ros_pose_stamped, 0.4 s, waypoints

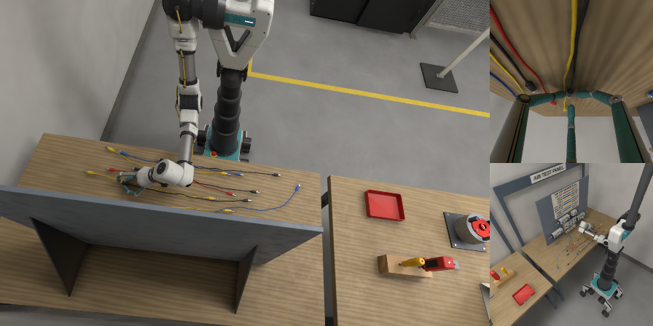R 512 -384 824, -2 -73 -68, 86 -36 36, 25, tips 0 -19 200, 16 9 199, -17 10 199. Base. Camera 911 23 1964, -45 7 -89, -10 99 13
pose: {position: {x: 0.5120, y: -0.3835, z: 0.8241}, orientation: {x: 0.799, y: 0.450, z: -0.204, w: 0.342}}
gripper: {position: 0.0252}
thumb: {thumb_x: 0.0000, thumb_y: -0.0192, thumb_z: 0.1998}
index: {index_x: 0.0159, index_y: 0.0094, index_z: 0.1991}
middle: {middle_x: -0.0168, middle_y: 0.0095, middle_z: 0.1993}
base: {forward: 0.0000, left: 0.0000, turn_left: 0.000}

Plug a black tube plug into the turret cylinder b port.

pose: {position: {x: 0.5193, y: -0.3837, z: 0.8197}, orientation: {x: 0.779, y: 0.484, z: -0.189, w: 0.351}}
gripper: {position: 0.0253}
thumb: {thumb_x: 0.0000, thumb_y: -0.0190, thumb_z: 0.1990}
index: {index_x: 0.0161, index_y: 0.0096, index_z: 0.1991}
middle: {middle_x: -0.0169, middle_y: 0.0096, middle_z: 0.1993}
base: {forward: 0.0001, left: 0.0000, turn_left: 0.000}
